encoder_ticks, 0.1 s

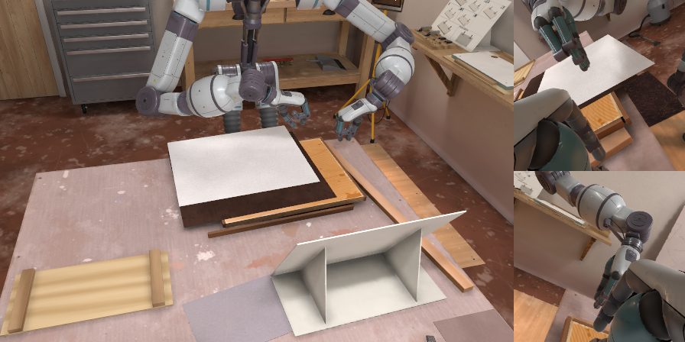R joints 29 30 -39 130 62 -67 -26, 391 80 891, -6 32 -94, 14 94 31, 2, tips 21 42 153, 24 74 155, 9 54 93. L joints 17 59 -19 120 88 -69 -56, 423 263 824, -7 -4 -100, -7 100 -3, 1, tips 21 -42 153, 24 -74 155, 9 -54 93. Torso joints 510. Base. Camera 1754 -424 1678, -79 20 -57, 24 97 2
2381,2384,1602,3523,2755,1284,1756,2,21,42,153,24,74,155,9,54,93,2244,2724,1832,3413,3047,1260,1407,1,21,-42,153,24,-74,155,9,-54,93,510,0,0,2048

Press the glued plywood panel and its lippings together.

2381,2384,1602,3523,2754,1284,1756,2,21,42,153,24,74,155,9,55,93,2232,2728,1835,3422,3043,1268,1410,0,21,-43,153,24,-74,155,9,-54,93,510,0,0,2048
